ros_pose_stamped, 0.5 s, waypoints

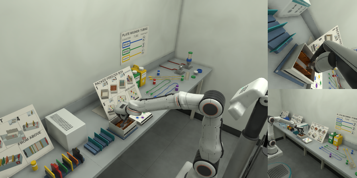R 643 -21 75, 9 -42 -90, 99 -4 11, 0, tips 22 56 177, 24 75 179, 9 64 89, -14 61 79, -31 60 72. Base. Camera -37 800 945, 51 -69 -50, -79 -62 4
pose: {position: {x: 0.6427, y: -0.0206, z: 0.0754}, orientation: {x: 0.711, y: 0.667, z: -0.116, w: 0.189}}
gripper: {position: 0.0000}
thumb: {thumb_x: 0.0217, thumb_y: 0.0563, thumb_z: 0.1766}
index: {index_x: 0.0240, index_y: 0.0753, index_z: 0.1789}
middle: {middle_x: 0.0091, middle_y: 0.0638, middle_z: 0.0888}
ring: {ring_x: -0.0140, ring_y: 0.0613, ring_z: 0.0795}
little: {little_x: -0.0311, little_y: 0.0597, little_z: 0.0721}
base: {forward: 0.0000, left: 0.0000, turn_left: 0.000}

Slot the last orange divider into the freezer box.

pose: {position: {x: 0.6433, y: -0.0207, z: 0.0500}, orientation: {x: 0.711, y: 0.668, z: -0.116, w: 0.189}}
thumb: {thumb_x: 0.0230, thumb_y: 0.0660, thumb_z: 0.1736}
index: {index_x: 0.0254, index_y: 0.0649, index_z: 0.1751}
middle: {middle_x: 0.0090, middle_y: 0.0638, middle_z: 0.0887}
ring: {ring_x: -0.0142, ring_y: 0.0617, ring_z: 0.0792}
little: {little_x: -0.0305, little_y: 0.0597, little_z: 0.0721}
